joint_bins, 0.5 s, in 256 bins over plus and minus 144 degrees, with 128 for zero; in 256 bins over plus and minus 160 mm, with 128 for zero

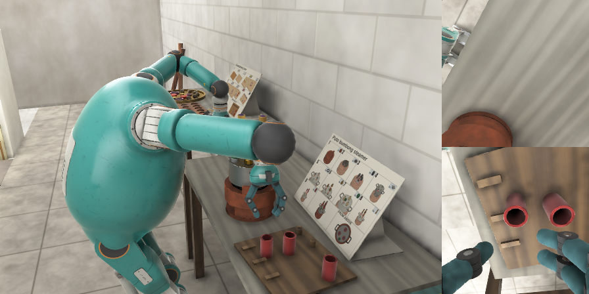R joints 89 80 -82 136 81 -87 82, 338 -280 164, -2 -22 -97, 100 -10 0, 43, tips 0 -31 146, 12 29 147, -12 29 147. L joints 97 84 -84 133 -91 75 101, 363 245 191, 0 2 -100, 87 50 1, 126, tips 0 95 132, 12 -93 134, -12 -93 134. Torso joints 444. Base. Camera -86 -1190 769, 28 89 -37, 95 -31 -2

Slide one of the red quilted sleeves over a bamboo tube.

123 124 125 125 121 130 130 86 128 128 128 128 128 128 128 128 128 128 128 128 128 128 128 128 255 128 128 128 128 128 128 128 128 128 128 128 128 128
